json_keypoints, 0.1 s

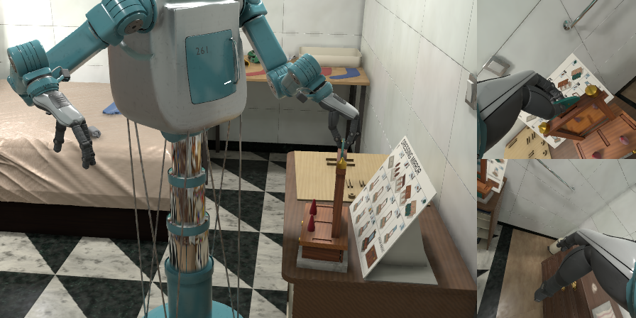R 189 -540 395, -1 1 -100, 100 -1 -1, 96, tips 15 -12 123, 21 106 124, 4 106 125. L 517 73 328, 7 1 -100, -88 -47 -7, 0, tips 16 -39 124, 25 -52 125, 5 -53 125. Base. Camera 1154 -1170 832, -58 72 -38, 78 63 1
{"right": {"points": [189.7, -541.2, 515.4, 131.1, -539.9, 395.7, 247.0, -541.0, 395.1], "thumb": [15.0, -12.0, 123.1], "index": [21.2, 105.7, 124.2], "middle": [4.0, 106.3, 125.3]}, "left": {"points": [508.8, 71.3, 447.7, 508.1, 68.2, 327.4, 525.7, 77.6, 328.7], "thumb": [15.7, -38.5, 124.0], "index": [24.8, -52.4, 125.0], "middle": [4.9, -53.3, 124.6]}, "base": [0.0, 0.0, 0.000]}

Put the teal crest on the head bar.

{"right": {"points": [189.9, -540.9, 515.1, 131.3, -539.6, 395.4, 247.3, -540.7, 394.8], "index": [21.2, 105.6, 124.3]}, "left": {"points": [508.5, 71.1, 447.0, 508.3, 68.2, 326.6, 525.9, 77.7, 328.0], "thumb": [21.0, -73.8, 105.0], "index": [17.8, -32.0, 113.6], "middle": [5.1, -36.2, 114.4]}, "base": [0.1, 0.2, 0.000]}
